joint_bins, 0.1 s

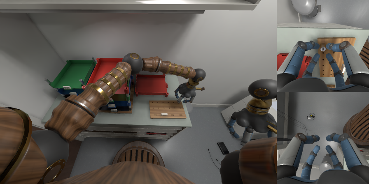R joints 100 107 -103 141 97 -99 -9, 244 -536 237, -46 -24 -85, 56 67 -49, 38, tips 0 -29 179, 29 0 179, 0 29 179, -29 0 179. L joints -17 86 -104 69 -89 75 -44, 565 -327 78, 0 0 -100, -65 -76 0, 39, tips 0 29 179, 29 0 179, 0 -30 179, -29 0 178. Torso joints 329. Base. Head 5 54. Camera 108 2 764, 59 6 -81, 9 -100 0

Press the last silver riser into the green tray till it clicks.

128 128 128 128 128 128 128 49 128 128 128 128 128 128 128 128 128 128 128 128 127 126 127 126 127 126 127 52 128 128 128 128 128 128 128 128 128 128 128 128 128 128 128 128 128 128
